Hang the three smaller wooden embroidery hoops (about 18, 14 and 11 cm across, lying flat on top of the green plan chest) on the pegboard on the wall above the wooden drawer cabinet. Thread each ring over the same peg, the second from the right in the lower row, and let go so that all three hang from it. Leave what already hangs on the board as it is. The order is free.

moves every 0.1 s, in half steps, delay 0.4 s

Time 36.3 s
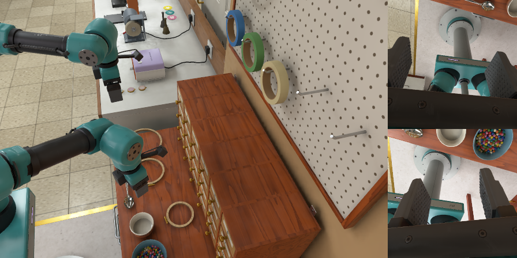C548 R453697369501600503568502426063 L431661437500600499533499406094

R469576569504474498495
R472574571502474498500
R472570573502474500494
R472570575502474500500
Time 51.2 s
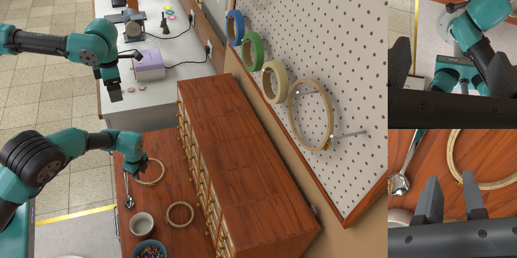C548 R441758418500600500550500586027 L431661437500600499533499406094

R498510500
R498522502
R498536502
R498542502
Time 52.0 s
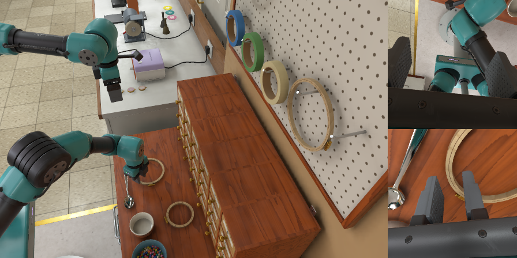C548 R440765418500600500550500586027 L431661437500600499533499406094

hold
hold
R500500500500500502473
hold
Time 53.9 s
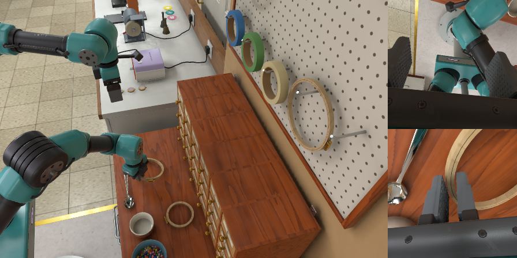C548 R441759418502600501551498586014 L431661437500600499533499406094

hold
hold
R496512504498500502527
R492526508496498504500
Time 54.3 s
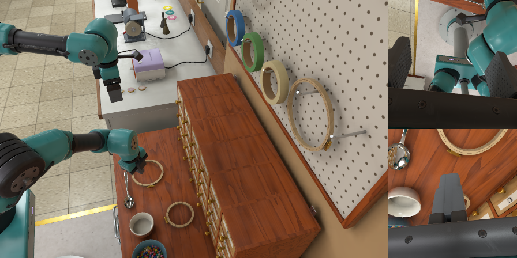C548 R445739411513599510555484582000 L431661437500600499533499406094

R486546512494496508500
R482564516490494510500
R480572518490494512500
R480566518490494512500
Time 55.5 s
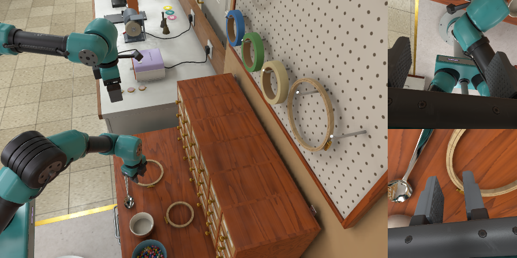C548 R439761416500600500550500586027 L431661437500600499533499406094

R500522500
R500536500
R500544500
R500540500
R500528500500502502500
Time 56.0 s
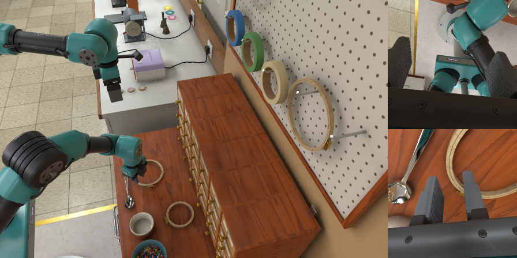C548 R439762416500600500550500586027 L431661437500600499533499406094

R500514500
R498504500500500500500
R498500500
hold
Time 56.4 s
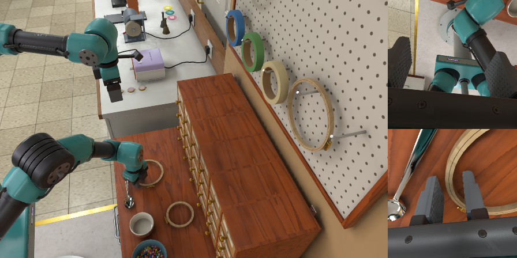C548 R439771416500600500550500586027 L431661437500600499533499406094

R500500500500500500473
hold
hold
hold
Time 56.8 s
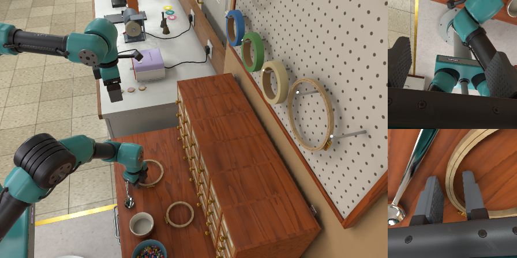C548 R439772416500600500551500586027 L431661437500600499533499406094

hold
hold
hold
hold
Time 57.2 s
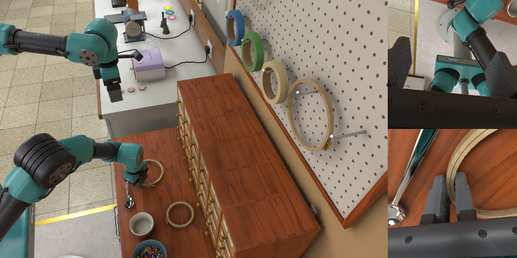C548 R439772416500600500551500586011 L431661437500600499533499406094

R500484500
R502462500
R502436498500500498500
R504416494502502496500
R512404486506504492500
R520400478510506488500
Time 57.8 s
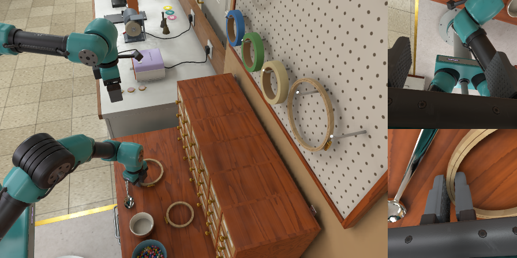C548 R439769416500600500551500586010 L431661437500600499533499406094

R525402469514510482500
R531404465516512478500
R535406461516512478500
R537408459516512478500
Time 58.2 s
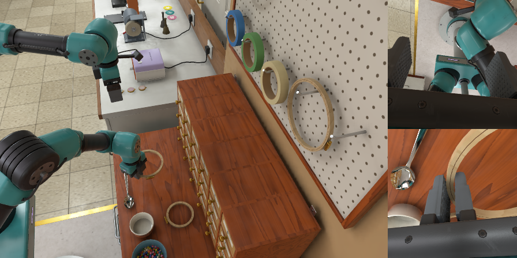C548 R441750414505600503553495585010 L431661437500600499533499406094

R541408457517512476500
R543408457519512476500
R545408457519512476500
R549412459517512476500
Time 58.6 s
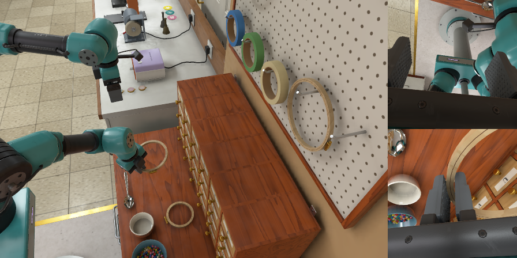C548 R448729406521597513557477579010 L431661437500600499533499406094

R557414459517514476500
R563420463518514478500
R567420463518514478500
R571420462520514478500
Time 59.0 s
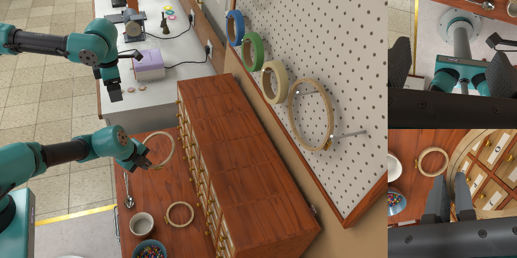C548 R458709397540588524558455568010 L431661437500600499533499406094

R573424464518512478500
R575422464518512478500
R575424464518514478500
R575424464518514478500
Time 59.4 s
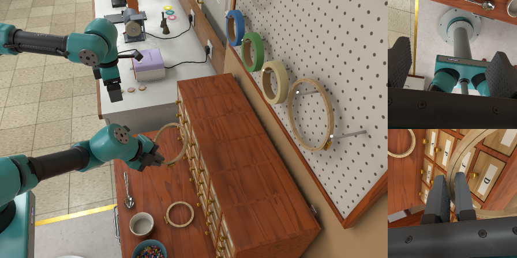C548 R472691388557577529555437555010 L431661437500600499533499406094

R577424464518514478500
R575424464518514478500
R575426466518512478500
R575426466516512480500
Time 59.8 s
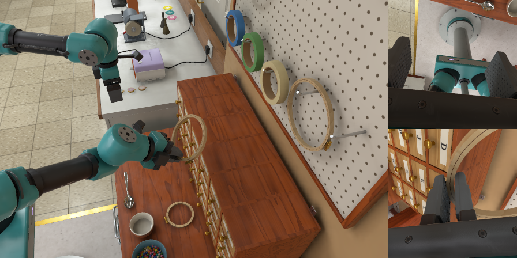C548 R488674381572562532549423541010 L431661437500600499533499406094

R577426466516512480500
R577426470516512480500
R579428472516512480500
R580430478514512482500
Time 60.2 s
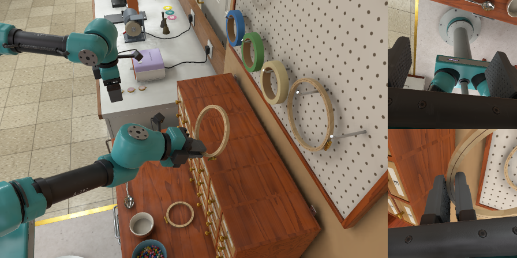C548 R506657373584545531538411525010 L431661437500600499533499406094

R582436484512510484500
R576444494510506488500
R560460501
R538478507502500496500
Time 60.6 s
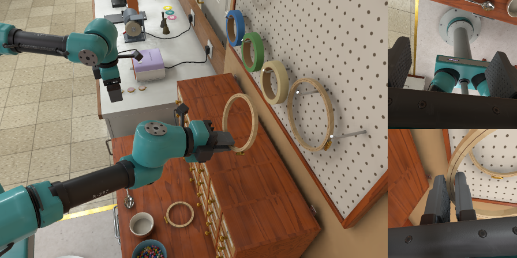C548 R523641366592529527527404512010 L431661437500600499533499406094

R518490508
hold
hold
hold
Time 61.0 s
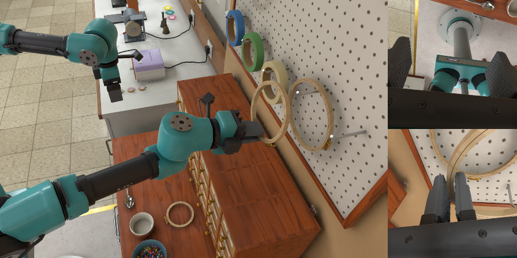C548 R538631365594521526520402505010 L431661437500600499533499406094

R510502502
R522504506
R536504509500502496500
R546504513502502492500
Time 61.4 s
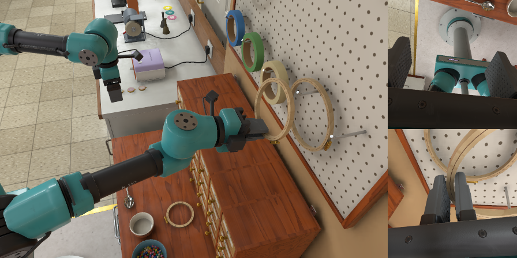C548 R539630366595520525519402505010 L431661437500600499533499406094

R556506515504500486500
R562506515506500480500
R562510515506500478500
R556512515506500480500
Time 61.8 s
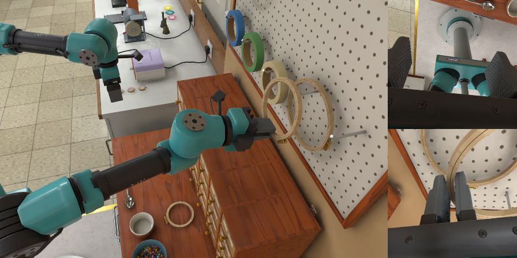C548 R545631367595518525518402505010 L431661437500600499533499406094

R544518513504500488500
R532522509
R520518506500500498500
R512514504
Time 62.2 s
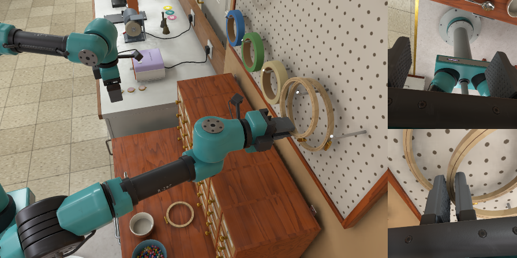C548 R558633370597505525504400501010 L431661437500600499533499406094

R506508502
hold
hold
R498502500500500500516
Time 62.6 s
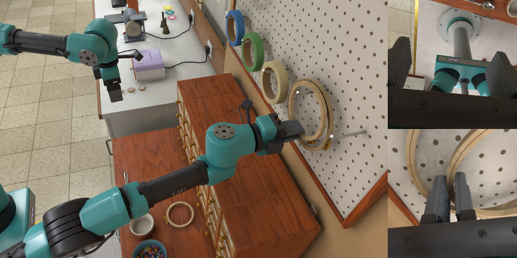C548 R564637372597501525501400501010 L431661437500600499533499406094

hold
R500502500
hold
hold
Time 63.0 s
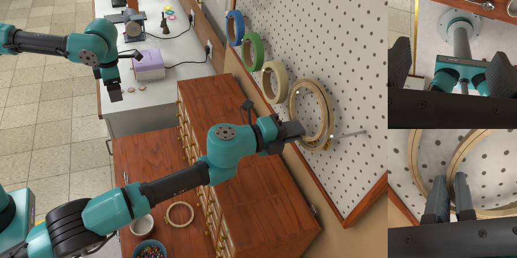C548 R564637372597500525500400500010 L431661437500600499533499406094

hold
hold
hold
R498500500
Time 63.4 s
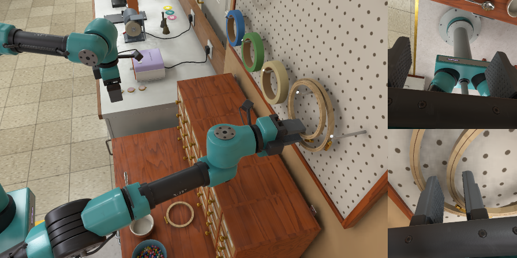C548 R564638372597501525500400500026 L431661437500600499533499406094

R486500496
R468500491
R444504485500502504500
R424512484500502508500
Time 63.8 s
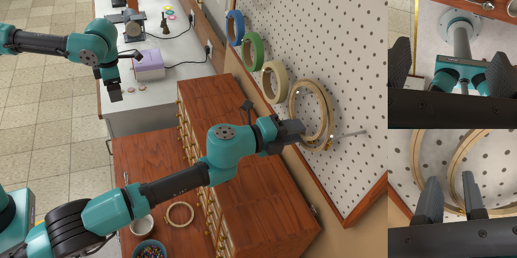C548 R564638372597501525500400500026 L431661437500600499533499406094

R412526488502504514500
R408546492504508522500
R408558498505510528500
R410564500505510532500
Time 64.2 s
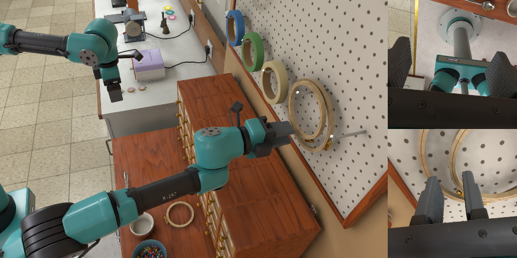C548 R555638370597502524502400500026 L431661437500600499533499406094

R412570504507512534500
R416572504507514534500
R416574506505514536500
R420572508503514538500
